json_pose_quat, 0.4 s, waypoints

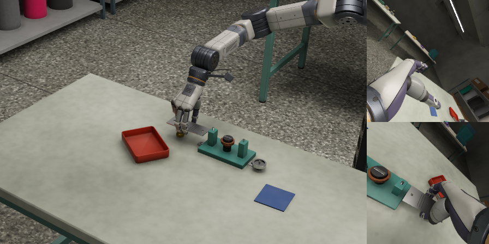R 357 -670 50, 0 0 -100, 94 -35 0, 44, tips 15 16 124, 23 75 125, 6 75 125, -10 42 56, -22 42 51. L 634 83 284, -8 -100 0, -99 8 -7, 96, tips 15 12 123, 21 -106 124, 4 -106 125, -13 -107 122, -28 -104 102. Base. Camera 1983 -362 1082, -84 -17 -52, -22 97 4
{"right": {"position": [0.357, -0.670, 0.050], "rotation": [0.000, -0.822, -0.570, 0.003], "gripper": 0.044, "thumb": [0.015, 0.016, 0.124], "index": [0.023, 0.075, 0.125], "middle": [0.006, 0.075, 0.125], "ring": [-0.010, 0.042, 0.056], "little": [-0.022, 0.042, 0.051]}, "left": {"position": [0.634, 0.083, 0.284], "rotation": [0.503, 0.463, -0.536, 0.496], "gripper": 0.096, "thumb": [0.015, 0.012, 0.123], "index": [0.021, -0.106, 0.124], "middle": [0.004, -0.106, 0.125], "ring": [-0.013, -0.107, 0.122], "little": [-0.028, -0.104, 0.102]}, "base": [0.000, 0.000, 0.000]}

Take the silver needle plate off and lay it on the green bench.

{"right": {"position": [0.358, -0.668, 0.043], "rotation": [0.001, -0.822, -0.569, 0.005], "gripper": 0.029, "thumb": [0.015, 0.024, 0.123], "index": [0.023, 0.070, 0.125], "middle": [0.006, 0.072, 0.124], "ring": [-0.011, 0.042, 0.056], "little": [-0.021, 0.041, 0.052]}}
